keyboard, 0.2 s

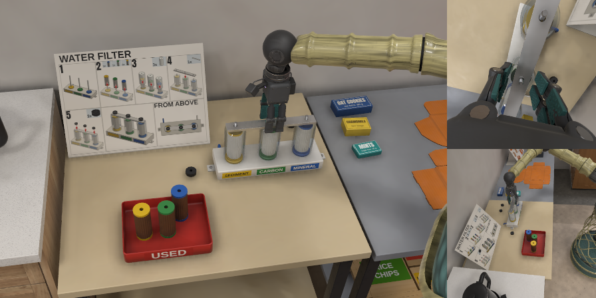R 154 965 1115, -1 100 0, -17 0 99, 48. Camera 1132, 2 70 72, 100 -2 0

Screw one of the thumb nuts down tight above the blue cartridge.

-
